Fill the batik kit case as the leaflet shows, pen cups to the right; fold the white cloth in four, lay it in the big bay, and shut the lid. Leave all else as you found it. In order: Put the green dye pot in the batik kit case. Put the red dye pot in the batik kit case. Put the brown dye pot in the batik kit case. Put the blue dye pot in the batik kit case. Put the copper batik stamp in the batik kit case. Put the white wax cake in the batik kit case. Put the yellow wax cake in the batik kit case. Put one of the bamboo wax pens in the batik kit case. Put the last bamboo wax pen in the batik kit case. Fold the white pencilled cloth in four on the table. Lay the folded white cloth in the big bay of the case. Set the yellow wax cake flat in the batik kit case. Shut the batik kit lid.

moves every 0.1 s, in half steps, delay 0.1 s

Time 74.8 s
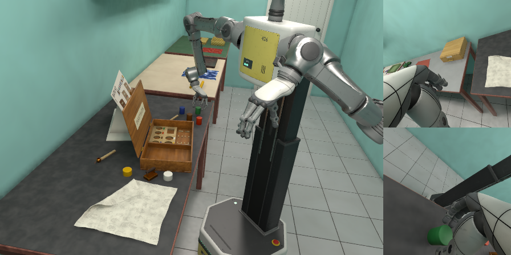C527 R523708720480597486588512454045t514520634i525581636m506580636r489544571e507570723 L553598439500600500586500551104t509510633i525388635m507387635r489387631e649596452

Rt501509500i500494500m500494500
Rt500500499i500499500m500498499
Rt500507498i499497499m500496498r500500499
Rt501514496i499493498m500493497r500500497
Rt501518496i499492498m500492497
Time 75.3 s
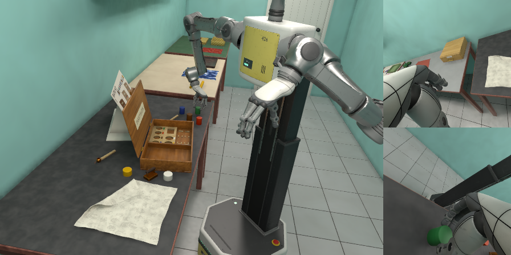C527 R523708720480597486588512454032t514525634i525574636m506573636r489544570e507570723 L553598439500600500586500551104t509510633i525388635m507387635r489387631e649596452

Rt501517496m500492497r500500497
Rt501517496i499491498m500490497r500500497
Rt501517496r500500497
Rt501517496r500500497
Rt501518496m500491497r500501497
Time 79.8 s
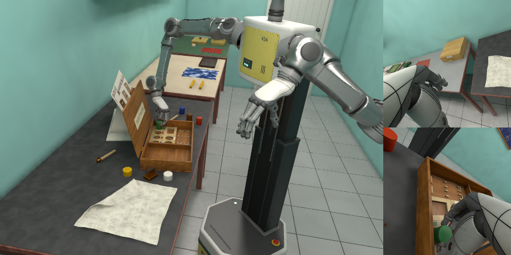C527 R464704648477597491576512436031t515527634i526573636m507573636r489547560e481577699 L553598439500600500586500551104t509510633i525388635m507387635r489387631e650596452

R500506500
hold
R503500500
hold
Rt502513497i499493498m499493497
R502498501t501505499i500498499m500498499
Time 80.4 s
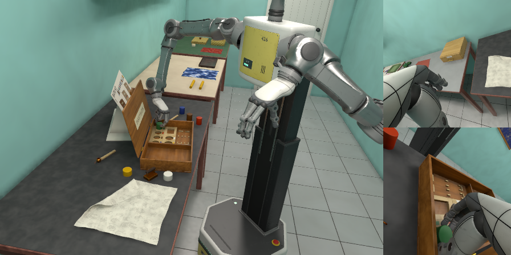C527 R464706648477597491575512435031t515527634i526573636m507573636r489547560e481578698 L553598439500600500586500551104t509510633i525388635m507387635r489387631e650596452

R502496501t500499500i500501500m500501500
R502494501
R502490501i500501500m500501500
R503482500t500499500i500501500m500501500
R504470501t500498500i500503500m500503500
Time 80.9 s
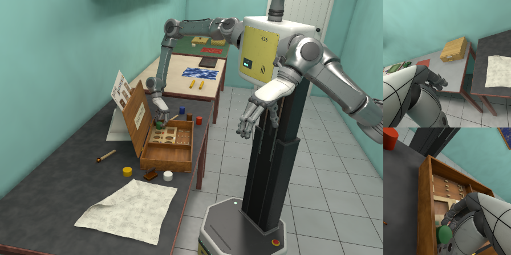C527 R464705648477597491576512436034t514524634i526575636m507575636r489547560e481577699 L553598439500600500586500551104t509510633i525388635m507387635r489387631e650596452

R511448506t499494500i500507500m500507500r500499503
R523434513498500499500t499492500i500509500m500509500r500497507
R549446531497498498500t499492500i500508500m500509500r500497507
R577470545495496496500t499496500r500498507
R591490553495498496500
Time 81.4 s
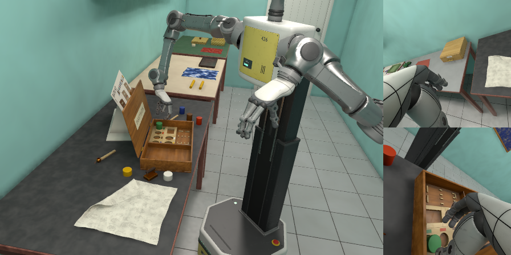C527 R469692652477597490576511436051t513517634i526584636m507584636r489544566e485566705 L553598439500600500586500551104t509510633i525388635m507387635r489387631e650596452

R592500554495498496500m500500499r500500503
R595504551497496495500
R594504548497496495500
R596496547498496496500
R597488548499496494500
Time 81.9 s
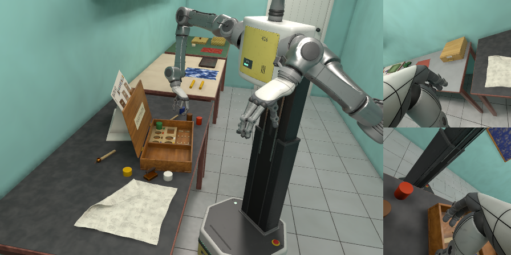C527 R497692667482597485578505438055t513515634i526586636m507586635r489544571e499561717 L553598439500600500586500551104t509510633i525388635m507387635r489387631e650596452

R593480550501494493500
R590482550501492493500
R583496547499492494500
R572510538499494494500e506504505
R543520523
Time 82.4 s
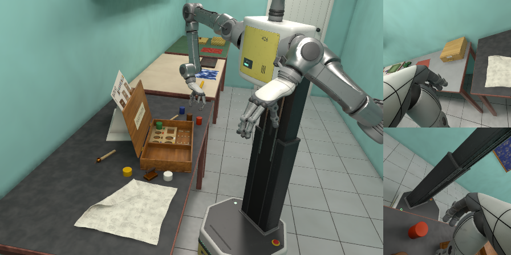C527 R519689678487598484582502442055t513515634i526586636m507586635r489544571e505556721 L554598439500600500586500551104t509510633i525388635m507387635r489387631e650596452

R517522508
R506516502
hold
hold
hold
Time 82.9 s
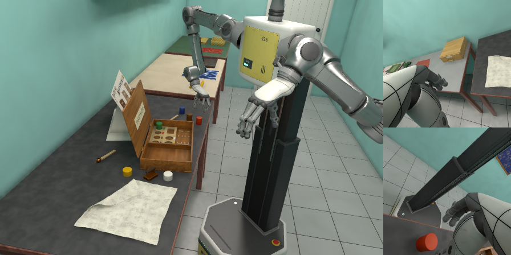C527 R525693681489598484582500443055t513515634i526586636m507586635r489544571e505560721 L553598439500600500586500551104t509510633i525388635m507387635r489387631e650596452

R503506500
R501516498
R500530497
R500542497
R498548496
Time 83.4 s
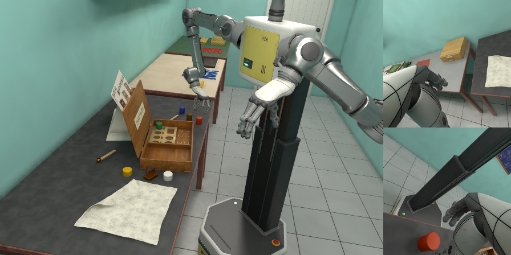C527 R525697681489598484582500443055t513515634i526586636m507586635r489544571e504563721 L553598439500600500586500551104t509510633i525388635m507387635r489387631e650596452

R498546496
R500534497
R501522498
hold
R502502501
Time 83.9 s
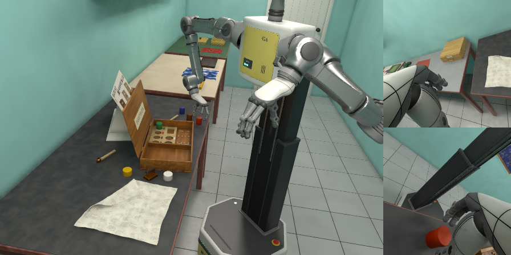C527 R524708680489598484582500443055t513515634i526586636m507586635r489544571e503574720 L553598439500600500586500551104t509510633i525388635m507387635r489387631e650596452

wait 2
Rt500502500i500498500m500499500
Rt501506500i500494500m500495500
Rt501509500i500491500m500492500
Rt502510500i500490500m500490500
Rt502511500i500489500m500489500
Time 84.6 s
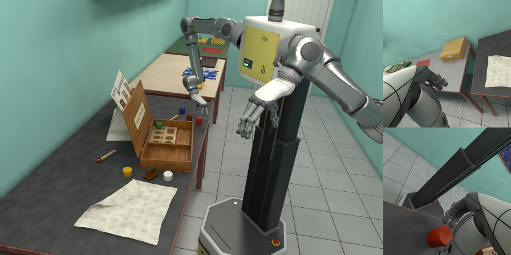C527 R524708680489598484582500443041t514522634i526579636m507580635r489544571e503574720 L553598439500600500586500551104t509510633i525388635m507387635r489387631e650596452

Rt501508500i500494500m500495500
Rt500500499i499498500m500500499
Rt500507498i499496499m500498499r500500499
Rt501513496i499493498m500494498r500500497
Rt501512497m500495499
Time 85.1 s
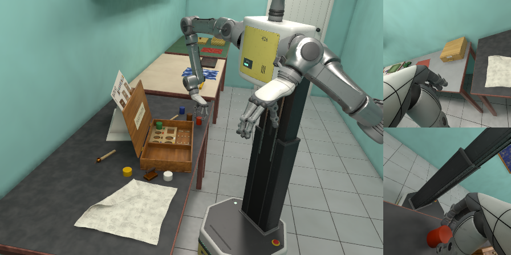C527 R524708680489598484582500443033t514526634i526574636m507575635r489544571e503574720 L553598439500600500586500551104t509510633i525388635m507387635r489387631e650596452

Rt501512498i499493498m500494499r500500497
Rt501512498r500500497
Rt501512497r500500497
Rt501513497r500500497
Rt501513497r500501497
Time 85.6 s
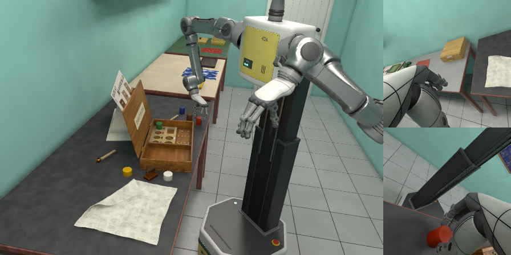C527 R524708680489598484582500443031t515527634i526573636m507574635r489544565e503574720 L553598439500600500586500551104t509510633i525388635m507387635r489387631e650596452

R502496501t501512497r500501497
R502488501t501512497r500501497
R501474498t501512497r500501498
R497450498t501512497
R489432491500504500500t501512498r500502499
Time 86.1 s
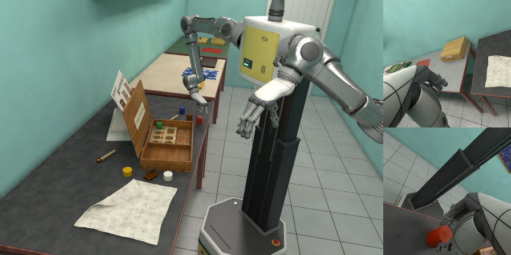C527 R524705680489598484582500443031t515527634i526573636m507574635r489545561e503572720 L553598439500600500586500551104t509510633i525388635m507387635r489387631e650596452

R467430477500510500500t501514497i499492498m500494498
R445438460500516500500t501516496m500493497
R431454449498522499500t501518496i499491498m499492497
R423466445497524500500t501518496
R420474443499522502500t501517496
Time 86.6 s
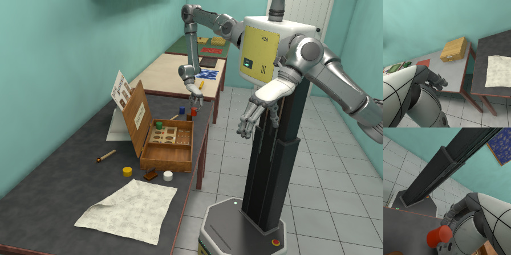C527 R510688670487598486574500433030t515527634i526572636m507574635r489547560e502557719 L553598439500600500586500551104t509510633i525388635m507387635r489387631e650596452

R422478441499522502500t501517496
R423486440497520500500t501517495
R423496440497518500500t501517495e466516476
R421502438500516500500t501517496e461520472
R420504437502516501500t501517496e462528470
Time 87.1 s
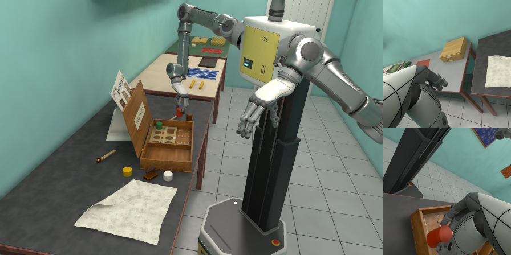C527 R491685656485598488561500421030t515527634i526573636m506574635r489547560e497558715 L554598439500600500586500551104t509510633i525388635m507387635r489387631e650596452

R421506438502516501500t501517496e462530468
R423510440499516502500t501517496e460530464
R429526445499514502500t501517496e456542458
R439542452500512500500t501517496
R462552470500508503500t501517496
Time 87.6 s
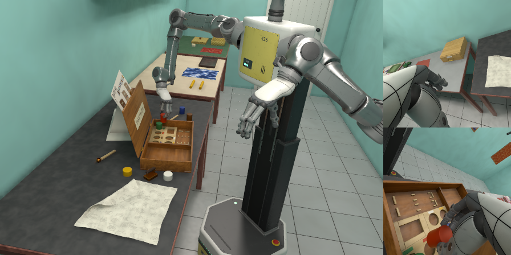C527 R469688639484598491549500413030t515527634i526572636m506574635r489547560e486567705 L553598439500600500586500551104t509510633i525388635m507387635r489387631e650596452

R484556488500504503500t501517496
R500546500t501517496
R506530502t501517496
R504514501t501517496
Rt500517496
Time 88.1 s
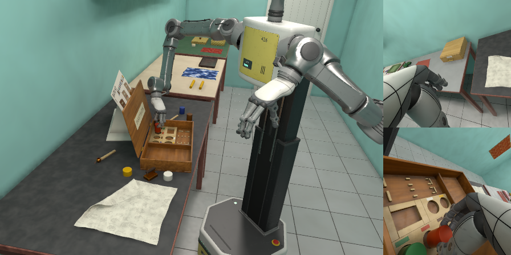C527 R463701635483598492545500411030t515527634i526572636m506574635r489547560e482579700 L553598439500600500586500551104t509510633i525388635m507387635r489387631e650596452

Rt500517496
Rt500517495
R503498502t500517495
R503500502t500517496
R502504504t500517496i498490497
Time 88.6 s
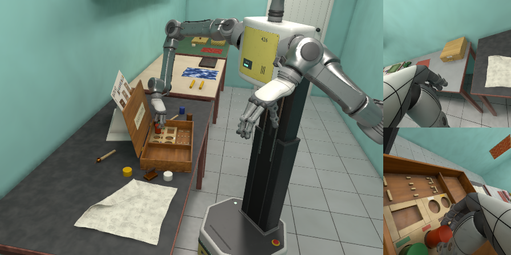C527 R463702635483598492546500411030t515527634i526572636m506574635r489547560e482580700 L553598439500600500586500551104t509510633i525388635m507387635r489387631e650596452

R503508502t500517496
R502512501t500517496m501492497
R501514498t500517496i498491498
R503514500t500517496
R502508501t500518496m500493498
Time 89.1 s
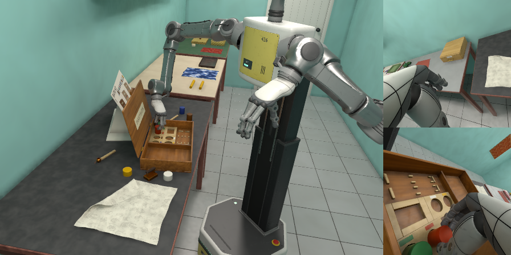C527 R463705635483598492546500411030t515527634i526572635m507573635r489547560e482582700 L553598439500600500586500551104t509510633i525388635m507387635r489387631e650596452

Rt500518496
Rt500518496
Rt500517495
Rt500513497i499493498m499494498
R502496501t500504499i500498499m500498499
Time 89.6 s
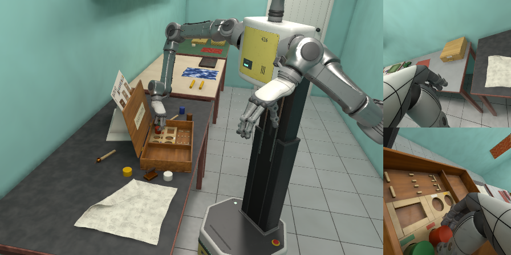C527 R463706635483598492546500411030t515527634i526572636m507574635r489547560e482583700 L553598439500600500586500551104t509510633i525388635m507387635r489387631e650596452

R502494501t500499500i500501500m500501500
R502494501
R503492500i500501500m500501500
R503482500t500499500i500501500m500501500
R503468502t500497500i500503500m500503500
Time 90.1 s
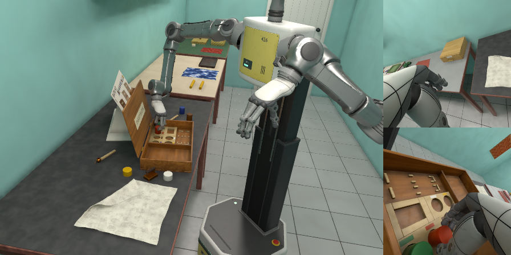C527 R463704635483598492546500411034t514525634i526574636m507575635r489547560e482582700 L553598439500600500586500551104t509510633i525388635m507387635r489387631e650596452

R510446510t499494500i499508500m500506500r500499503
R520434526500498500500t499492500i500510500m500509500r500497507
R541450552498494499500t499493500i500509500m500508500r500497507
R559476577498492499500r500498507
R568494589498492499500
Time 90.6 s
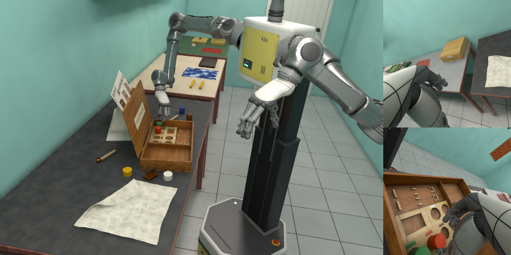C527 R470692643483598491548500412053t513516634i526585636m507585635r489544567e486570706 L553598439500600500586500551104t509510633i525388635m507387635r489387631e650596452

R569502590498492499500r500500503
R569504587500492500500
R570502585502492501500
R573496585503490500500
R572488584503490500500
